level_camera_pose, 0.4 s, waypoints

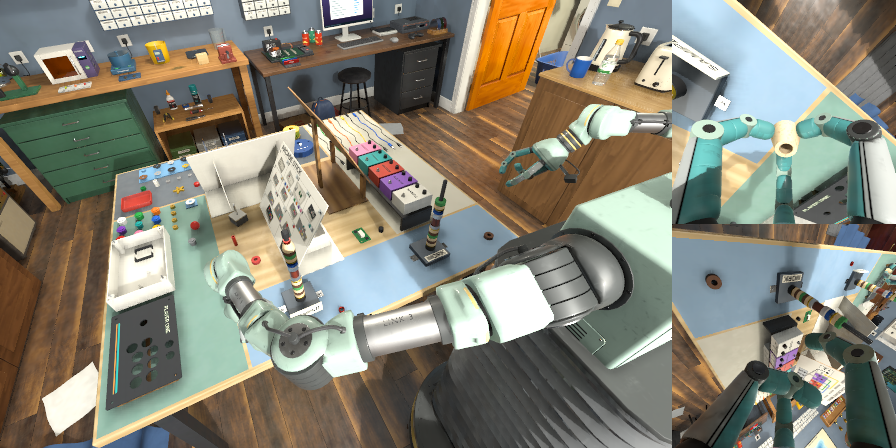R 490 588 762, -66 75 4, -75 -66 5, 50, tips 0 28 103, 31 18 147, -31 18 147. L -266 773 415, -1 100 0, 3 0 -100, 26, tips 0 23 132, 17 -10 132, -18 -10 132. Base. Camera 857, -4 70 71, 100 5 0
R622647441434575504425434505050t500500500i500500500m500500500 L434693354499600500503500400026t500500500i500500500m500500500 B500500500

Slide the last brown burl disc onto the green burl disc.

R622647441435575504425434505050 L433693354500600500503500400011t500496498i494503496m505503497 B514446537
